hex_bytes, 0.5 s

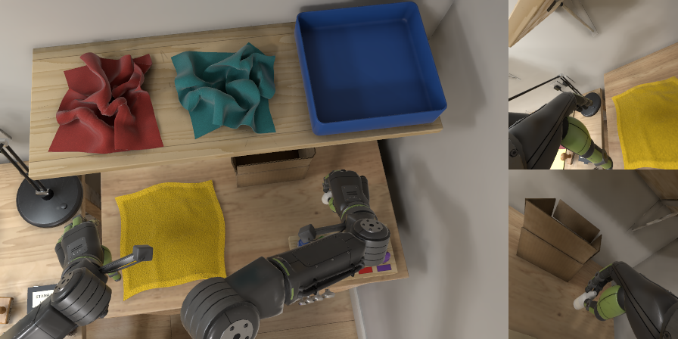R 180 935 261, -3 99 17, -4 -17 98, 9, tips 15 33 124, 24 56 125, 6 57 125, -10 42 56, -22 42 51. L -281 867 129, 0 100 0, 50 0 -87, 96, tips 15 12 123, 21 -106 124, 4 -106 125, -13 -107 122, -28 -104 102. Base. Camera 1044, 1 95 32, 100 -1 0

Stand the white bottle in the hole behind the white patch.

8906D9679856803635FFF800800800800800800800800800800800800800800800800800800800800800000800800800800800800800800800800800800800800800800800800
